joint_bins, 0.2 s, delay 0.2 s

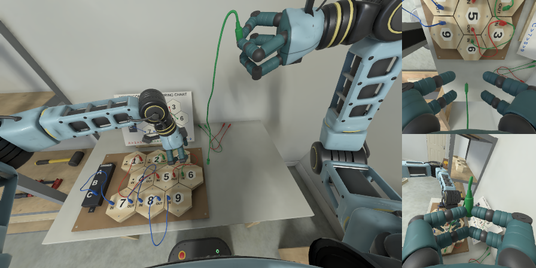R joints 59 31 -4 117 97 -88 68, 426 -98 581, 29 91 -30, 93 -20 30, 5, tips 19 -10 108, 19 11 108, -19 5 107, -19 -5 107. L joints 93 36 -92 111 -85 76 75, 416 37 254, 0 -22 -97, 100 0 0, 39, tips 19 28 112, 19 -28 112, -19 -28 112, -19 28 112. Torso joints 772. Base. Head -5 48. Camera 133 -7 671, 67 -6 -74, -9 -100 0

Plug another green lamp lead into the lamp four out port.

129 127 126 128 127 129 129 0 128 128 128 128 128 128 128 128 128 128 128 128 122 116 123 122 120 122 135 67 128 126 127 128 128 127 128 128 127 128 128 127 128 128 128 128 128 128
